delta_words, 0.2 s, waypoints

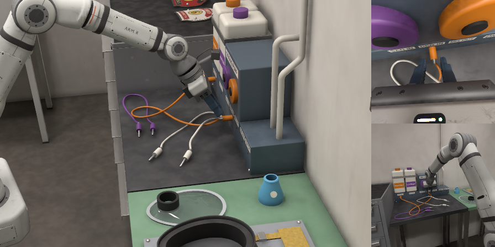R 56 796 1527, 52 85 2, 7 -1 -100, 28. Base. Camera 1677, -2 48 88, 100 4 0

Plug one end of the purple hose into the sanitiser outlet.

R left 30 up 10 away 9 cw 13
